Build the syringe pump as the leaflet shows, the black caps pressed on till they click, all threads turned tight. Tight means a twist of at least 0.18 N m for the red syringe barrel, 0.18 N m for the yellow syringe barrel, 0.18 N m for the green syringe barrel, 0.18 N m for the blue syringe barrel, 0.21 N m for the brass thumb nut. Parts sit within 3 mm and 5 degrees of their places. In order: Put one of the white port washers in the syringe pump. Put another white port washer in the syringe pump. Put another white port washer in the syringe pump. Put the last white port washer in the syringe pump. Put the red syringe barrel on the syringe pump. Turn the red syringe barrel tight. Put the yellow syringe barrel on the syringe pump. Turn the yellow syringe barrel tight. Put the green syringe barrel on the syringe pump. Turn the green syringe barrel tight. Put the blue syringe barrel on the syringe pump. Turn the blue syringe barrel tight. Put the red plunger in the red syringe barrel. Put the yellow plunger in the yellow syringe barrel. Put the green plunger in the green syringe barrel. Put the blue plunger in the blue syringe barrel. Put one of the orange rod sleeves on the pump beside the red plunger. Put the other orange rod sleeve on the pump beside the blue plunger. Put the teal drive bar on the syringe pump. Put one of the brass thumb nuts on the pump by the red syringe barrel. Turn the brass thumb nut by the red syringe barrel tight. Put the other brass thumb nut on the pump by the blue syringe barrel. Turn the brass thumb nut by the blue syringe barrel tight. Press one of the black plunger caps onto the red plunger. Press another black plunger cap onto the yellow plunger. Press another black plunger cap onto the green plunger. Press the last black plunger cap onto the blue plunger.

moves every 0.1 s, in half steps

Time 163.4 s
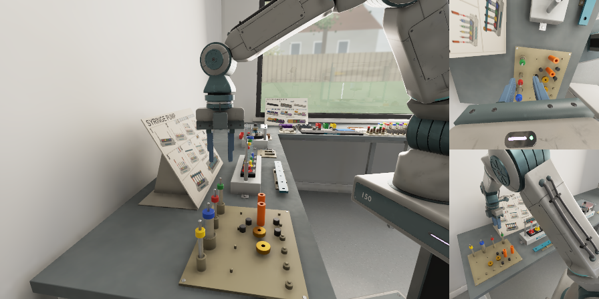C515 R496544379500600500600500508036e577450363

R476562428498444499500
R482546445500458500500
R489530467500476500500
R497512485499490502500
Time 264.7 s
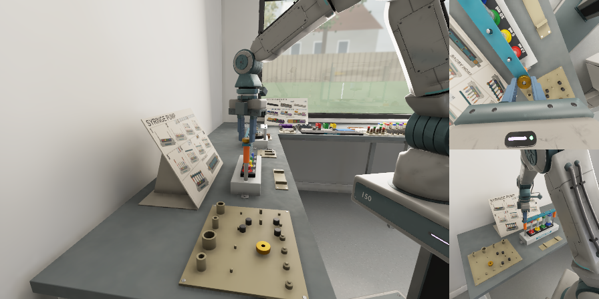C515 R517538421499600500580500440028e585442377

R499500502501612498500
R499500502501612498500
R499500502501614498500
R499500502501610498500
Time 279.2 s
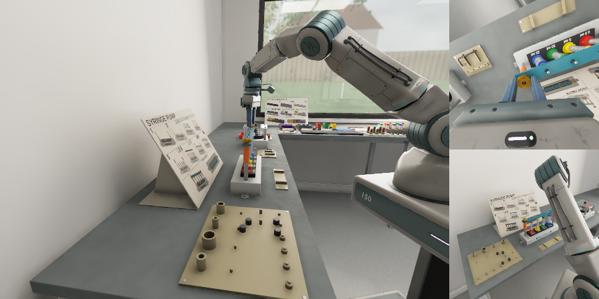C515 R529537489500600499448499415029e564464410

R500502504502608496500
R500502504503572499500
R498502504503530499500
hold
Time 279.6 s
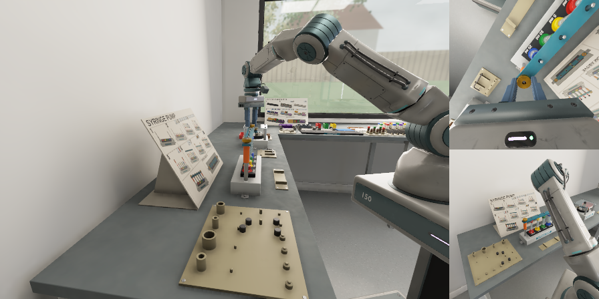C515 R529537489500600499418499443029e562467408

hold
R498502504503500499513
hold
R499502502
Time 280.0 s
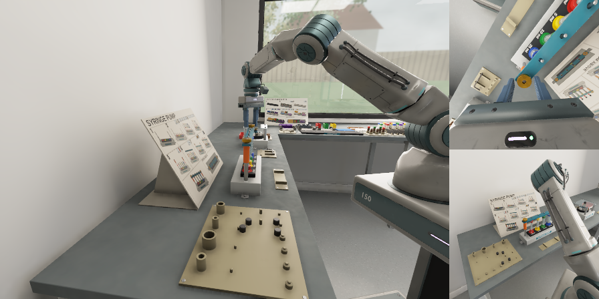C515 R529538490500600500418500443042e562467408

R501500498500500500500
R501500498500494500500
R500500500500456500500
R500500500500414500500
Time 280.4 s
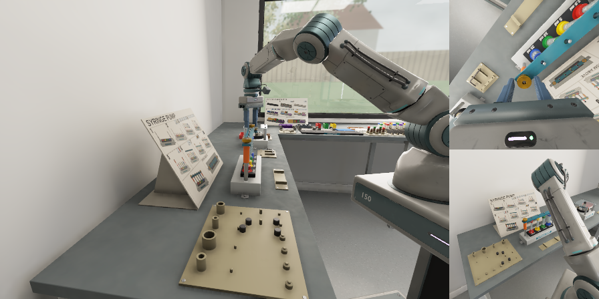C515 R529538490500600500430500428042e562467408

R500498500499392502500
R500500500499388502500
R500500500499386502500
R501500498500386500500
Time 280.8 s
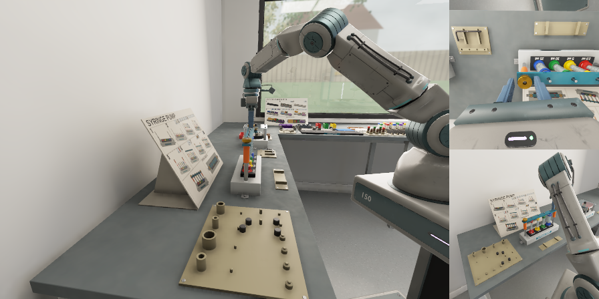C515 R529538489500600500503500400042e567462411

R500498500500386500500
R500500500499386502500
R500500500499386502500
R502500501499386502500
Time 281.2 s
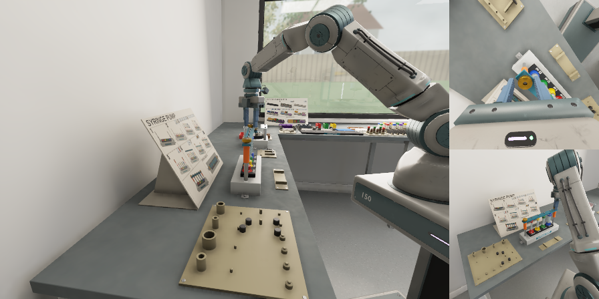C515 R529538490500600500574500433042e572459415

R501498498500386500500
R500500500500386500500
R500500500500386500500
R500500500497388501500
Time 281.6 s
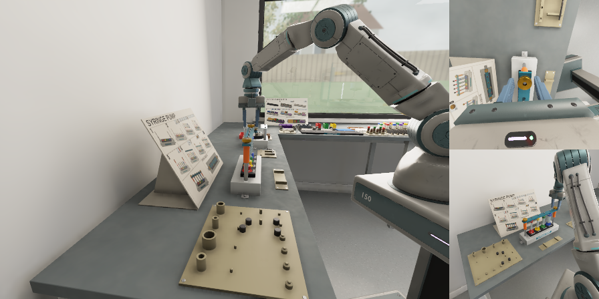C515 R529538490500600500600500507042e576457418

R501500498497388501500
R500500500499386502500e516494513
R500500500500386500500
R500500500500386500500
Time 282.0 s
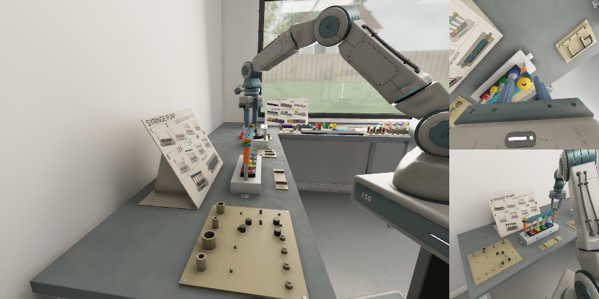C515 R529538489500600500565500576042e580455421

R500500500499386502500
R500498500499386502500
R501500498499388502500
R499500497500388500500
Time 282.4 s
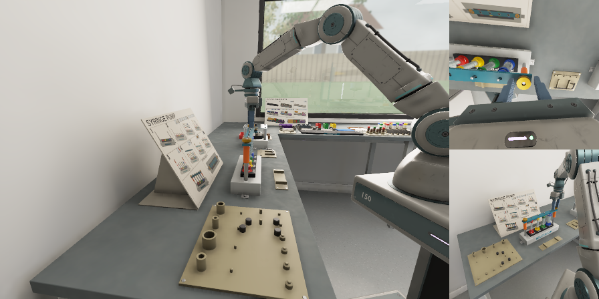C515 R529538489500600500500500600042e584454425

R500500500500386500500
R500498500500386500500
R500500500499386502500
R500500500497386501500
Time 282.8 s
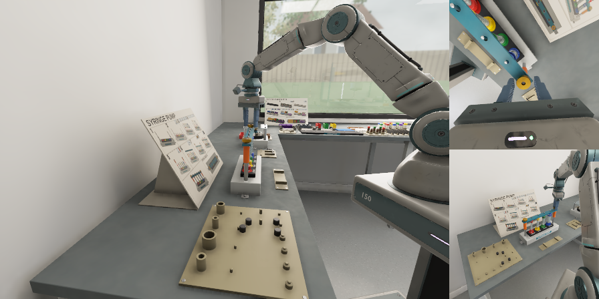C515 R529538489500600500422500562042e588454428

R500500500497386501500
R500500500500386500500
R501500498499386502500
R501500498499388502500
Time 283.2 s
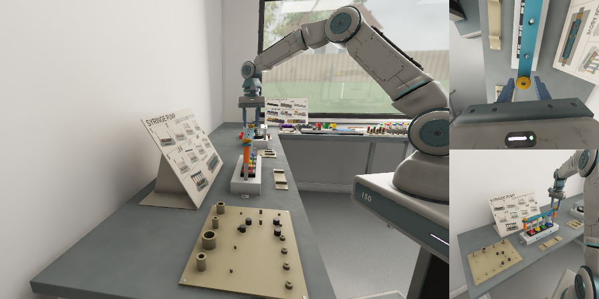C515 R529538489500600499401500486042e592454432

R502500501499388502500
R500500500500394500500
R500500500500430500500
hold
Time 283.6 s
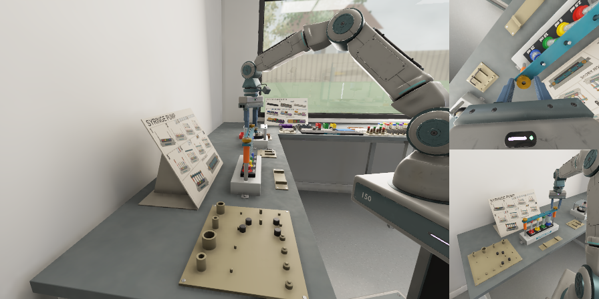C515 R529538489500600500426500433042e595455436

R500500500
R499500497500500500460
R500500500500500500460
R500500500500500500472
hold
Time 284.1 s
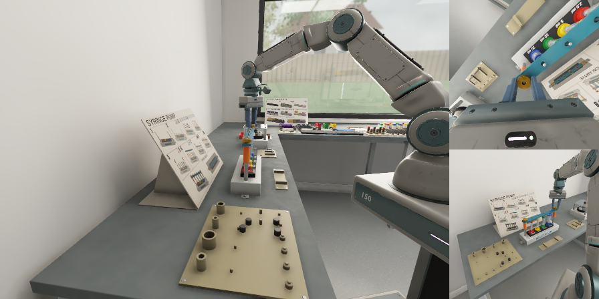C515 R529538489500600500426500432028e595455436

R500500500500508500500
R500500500500546500500
R500500500500586500500
R500500500500608500500
